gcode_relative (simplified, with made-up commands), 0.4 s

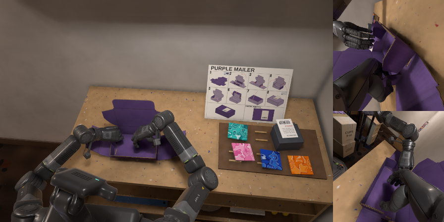R 499 -56 95, 0 -2 -100, 0 100 -2, 61, tips 15 9 124, 21 85 125, 4 85 126, -13 86 122, -28 88 109. L 575 114 40, 62 -1 -79, 1 100 -1, 0, tips 17 -37 106, 19 -51 108, 7 -45 63, -10 -43 56, -22 -42 50. Base. Camera -199 -300 1241, 62 11 -77, 12 -99 -5

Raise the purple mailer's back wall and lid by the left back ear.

T1 G91 G1 X3.5 Y-31.4 Z7.6 A11.0 B2.4 C-0.6 S61.2
T2 G91 G1 X0.3 Y-0.4 Z-0.9
